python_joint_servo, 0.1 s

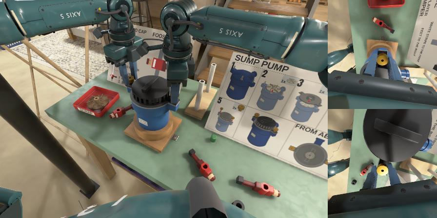R joints 97 2 -91 75 -83 92 -29, 467 58 213, 0 0 -100, 98 20 0, 27. L joints 103 39 -100 85 -80 90 108, 522 214 214, -1 0 -100, 89 -45 -1, 27. Torso joints 394. Base. Head 11 46. Camera 108 16 523, 68 14 -72, 20 -98 0
right.servo_j([1.701, 0.043, -1.581, 1.306, -1.445, 1.600, -0.512])
right.gripper.move(0.027)
left.servo_j([1.792, 0.687, -1.738, 1.481, -1.393, 1.567, 1.881])
left.gripper.move(0.027)
torso.move(0.394)
base.move(0.000, 0.000, 0.000)
head.move(0.200, 0.798)

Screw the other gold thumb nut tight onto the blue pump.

right.servo_j([1.719, 0.042, -1.607, 1.306, -1.421, 1.581, -0.088])
right.gripper.move(0.000)
left.servo_j([1.775, 0.688, -1.712, 1.483, -1.411, 1.583, 1.454])
left.gripper.move(0.000)
